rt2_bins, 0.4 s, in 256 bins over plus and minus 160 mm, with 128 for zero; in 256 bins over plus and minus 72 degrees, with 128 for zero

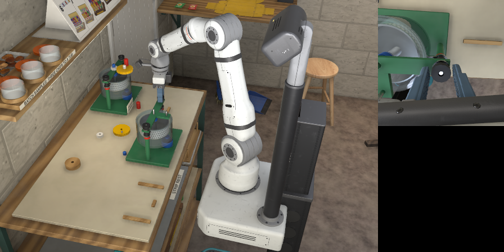R 437 -249 201, 1 -1 -100, 19 -98 1, 35. Base. Camera -54 1167 1166, 20 -78 -60, -97 -26 1

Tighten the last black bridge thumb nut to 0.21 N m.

0 128 127 128 127 129 220 173 128 128 128
